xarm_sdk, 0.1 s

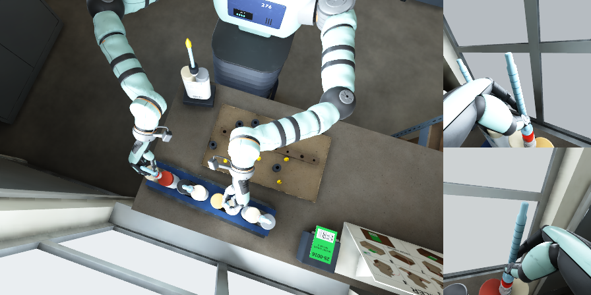R 700 -140 293, 37 43 -82, 79 -61 4, 0, tips 13 31 104, 13 49 105, 6 38 53. L 720 103 297, 45 -35 -82, -65 -76 -3, 0, tips 14 -31 104, 13 -50 105, 6 -38 53. Base. Camera 721 90 1061, -20 -7 -98, -31 95 0
right.set_servo_cartesian([700.5, -140.3, 293.5, 177.4, -34.6, 53.9])
right.set_gripper_position(1)
right.move_thumb(12.8, 30.6, 104.3)
right.move_index(13.2, 48.7, 105.4)
right.move_middle(5.8, 37.7, 53.0)
left.set_servo_cartesian([720.2, 103.2, 297.4, -177.6, -34.7, -42.1])
left.set_gripper_position(0)
left.move_thumb(14.1, -31.3, 103.6)
left.move_index(13.5, -49.8, 104.8)
left.move_middle(5.6, -37.7, 52.8)
base.move(0.0, 0.0, 0.0)

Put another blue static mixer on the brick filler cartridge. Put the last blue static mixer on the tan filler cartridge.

right.set_servo_cartesian([701.2, -140.4, 290.9, 177.4, -34.7, 53.9])
right.set_gripper_position(4)
right.move_thumb(14.4, 43.4, 99.6)
right.move_index(15.1, 36.4, 100.6)
right.move_middle(5.8, 37.7, 52.8)
left.set_servo_cartesian([719.6, 103.1, 293.7, -177.6, -34.7, -42.1])
left.set_gripper_position(3)
left.move_thumb(15.7, -41.2, 100.0)
left.move_index(15.0, -39.5, 101.3)
left.move_middle(5.6, -37.2, 53.4)
